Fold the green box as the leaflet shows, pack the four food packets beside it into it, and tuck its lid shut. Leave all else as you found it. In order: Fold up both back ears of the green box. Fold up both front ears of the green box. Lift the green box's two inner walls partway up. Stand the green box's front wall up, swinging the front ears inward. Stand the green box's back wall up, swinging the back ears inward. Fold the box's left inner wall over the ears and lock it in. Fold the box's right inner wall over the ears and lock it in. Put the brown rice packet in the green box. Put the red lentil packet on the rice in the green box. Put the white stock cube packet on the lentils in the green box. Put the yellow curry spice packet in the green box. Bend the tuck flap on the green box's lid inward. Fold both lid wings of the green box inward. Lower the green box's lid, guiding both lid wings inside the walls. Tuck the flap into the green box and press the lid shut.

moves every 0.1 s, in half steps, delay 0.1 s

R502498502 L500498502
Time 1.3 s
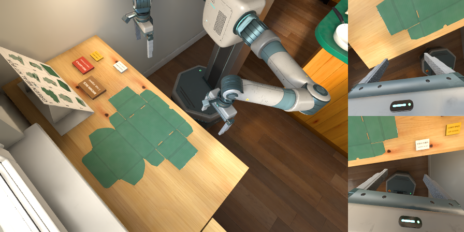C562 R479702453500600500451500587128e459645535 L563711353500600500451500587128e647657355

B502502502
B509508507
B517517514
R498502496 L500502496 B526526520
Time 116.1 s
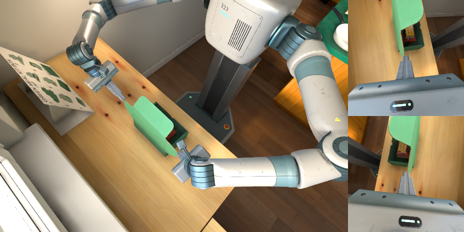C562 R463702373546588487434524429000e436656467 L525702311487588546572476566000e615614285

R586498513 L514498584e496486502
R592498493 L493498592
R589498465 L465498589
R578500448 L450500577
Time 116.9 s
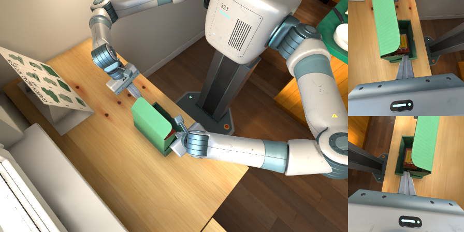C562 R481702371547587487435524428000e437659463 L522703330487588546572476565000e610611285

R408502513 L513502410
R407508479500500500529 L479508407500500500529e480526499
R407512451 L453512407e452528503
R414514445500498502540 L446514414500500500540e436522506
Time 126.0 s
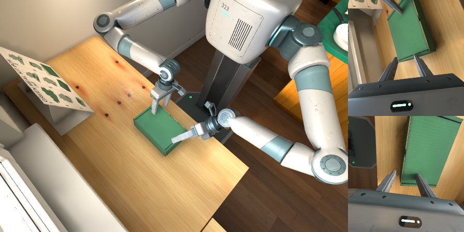C562 R502729376489599489431484430071e443660437 L523721332433574493565563544058e628642285

R496472506500500498500 L504486498500498494500
R488442510 L508464494502494490500
R468418515494498496500 L514444490507490482500
R447412522488498494504 L522436487513486474507
R427422530484498492500 L531442481515482468500
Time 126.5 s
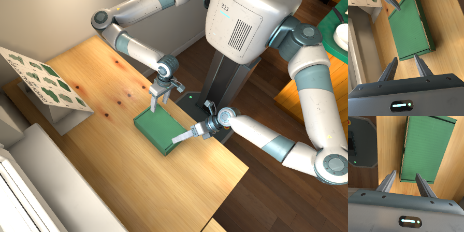C562 R500722377490599488431484430071e441656439 L524717331436577493566559546060e627637284

R411432533484498490519 L537448477517480464521
R403444535484496490500 L541456471517480464500
R401448535484496490520 L547464465517480464520
R407456533484496492500 L549470463517480464500
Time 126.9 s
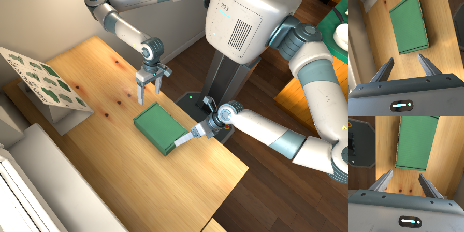C562 R487711382496598480431482430094e434647459 L529709327452587495570542558088e626622284

R419462528486498494514 L549474467517480466520e506440504
R445474518490498496500 L535480477513486476500e502458504
R470486509494500498500
R490494504
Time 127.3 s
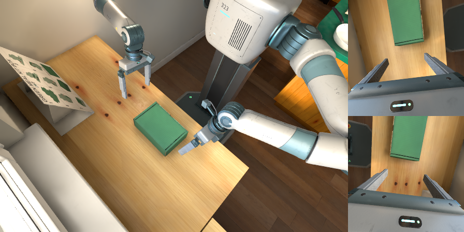C562 R472704386501596472431480430128e432641481 L537704322469595500569522569128e628611284

hold
hold
L502498502
R502498502
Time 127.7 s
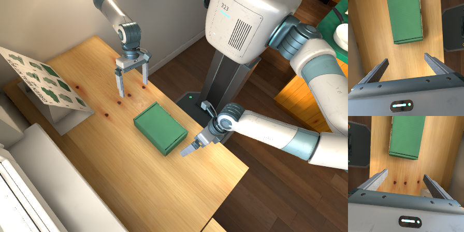C562 R471704386501596471431480431128e432641482 L537704321471596500569521570128e628611284

hold
hold
hold
R504498500
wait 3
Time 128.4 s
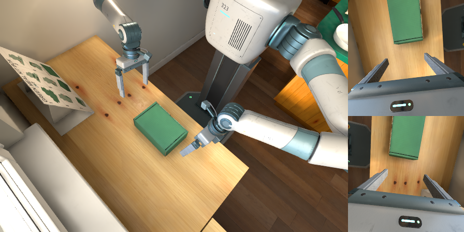C562 R472704386501596471431480431128e432641481 L537704321471596500569521569128e628611284

hold
hold
hold
hold
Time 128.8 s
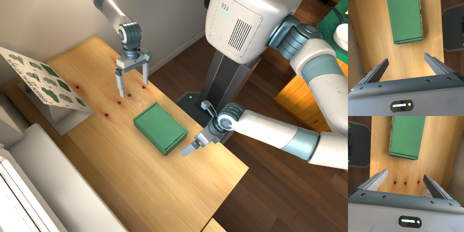C562 R472704386501596471431480431128e432641481 L537704321471596500569521569128e628611284

hold
hold
hold
hold
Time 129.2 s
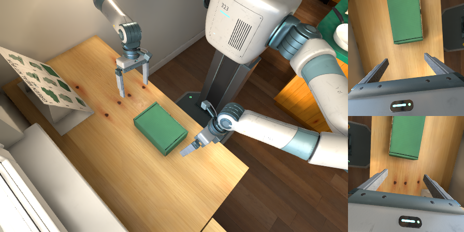C562 R472704386501596471431480431128e432641481 L537704321471596500569521569128e628611284

done
